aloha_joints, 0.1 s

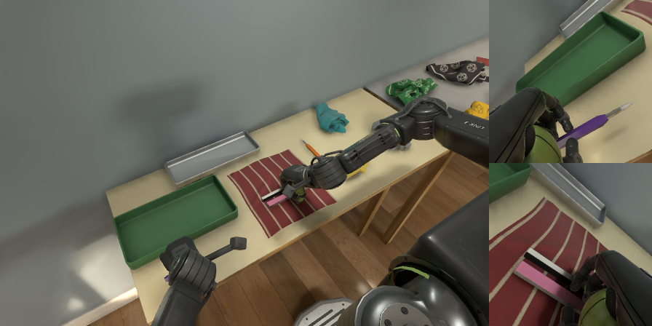R joints 72 16 -99 104 33 -84 97, 451 16 792, -1 0 -100, 100 -1 -1, 11, tips 17 28 107, 18 65 108, 6 45 65, -10 42 59, -21 41 53. L joints 95 93 -119 129 -138 47 -122, 374 366 833, -1 0 -100, -100 -3 1, 1, tips 18 -34 107, 19 -57 108, 6 -44 65, -10 -42 57, -22 -41 52. Torso joints 380. Base. Camera 53 390 1515, 59 -32 -74, -50 -87 -2
[1.657, 1.615, -2.081, 2.256, -2.417, 0.823, -2.126, 0.01, 0.018, -0.034, 0.107, 0.019, -0.057, 0.108, 0.006, -0.044, 0.065, -0.010, -0.042, 0.057, -0.022, -0.041, 0.052, 1.255, 0.281, -1.723, 1.823, 0.568, -1.472, 1.686, 0.12, 0.017, 0.028, 0.107, 0.018, 0.065, 0.108, 0.006, 0.045, 0.065, -0.010, 0.042, 0.059, -0.021, 0.041, 0.053, 0.380, 0.000, 0.000, 0.000]

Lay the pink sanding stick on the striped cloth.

[1.657, 1.615, -2.081, 2.256, -2.417, 0.823, -2.126, 0.00, 0.018, -0.038, 0.105, 0.020, -0.052, 0.105, 0.006, -0.044, 0.065, -0.010, -0.042, 0.057, -0.021, -0.040, 0.053, 1.255, 0.281, -1.722, 1.823, 0.569, -1.472, 1.685, 0.11, 0.018, 0.029, 0.106, 0.018, 0.065, 0.108, 0.006, 0.044, 0.071, -0.010, 0.039, 0.062, -0.021, 0.040, 0.055, 0.380, 0.000, 0.000, 0.000]
